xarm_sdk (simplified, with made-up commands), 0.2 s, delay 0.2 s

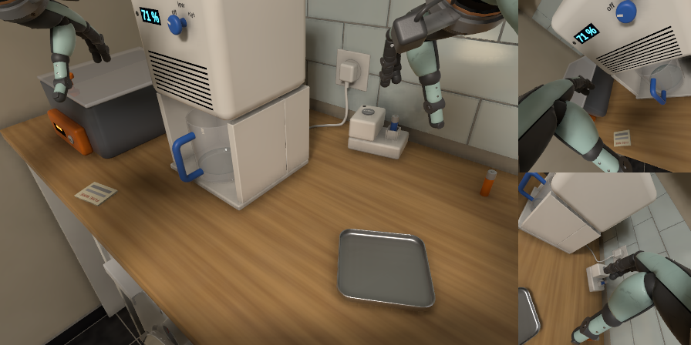R 386 -480 255, 13 -16 -98, 97 21 9, 81, tips 13 -9 104, 18 87 105, 3 88 106. L 469 -90 267, 0 0 -100, -100 0 0, 81, tips 13 31 89, 18 -110 90, 3 -111 91. Camera 16 -324 425, 82 4 -57, -1 -100 -7
right.set_servo_cartesian([385.9, -480.3, 254.9, 174.6, 10.5, 100.9])
right.set_gripper_position(850)
right.move_thumb(12.5, -8.6, 103.8)
right.move_index(17.9, 87.3, 104.8)
right.move_middle(3.4, 87.8, 105.6)
left.set_servo_cartesian([469.5, -89.8, 266.7, 179.9, 0.1, -90.0])
left.set_gripper_position(850)
left.move_thumb(13.0, 31.3, 89.0)
left.move_index(17.8, -109.6, 90.0)
left.move_middle(3.3, -110.9, 90.8)

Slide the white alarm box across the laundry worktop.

right.set_servo_cartesian([467.0, -492.5, 210.3, 171.2, 21.7, 111.6])
right.move_thumb(12.6, -9.2, 104.3)
right.move_index(17.8, 87.1, 105.3)
right.move_middle(3.4, 87.6, 105.8)
left.set_servo_cartesian([469.4, -89.8, 266.9, 179.9, 0.1, -90.0])
left.move_thumb(13.0, 31.6, 88.8)
left.move_index(17.8, -109.6, 89.9)
left.move_middle(3.4, -111.1, 90.8)
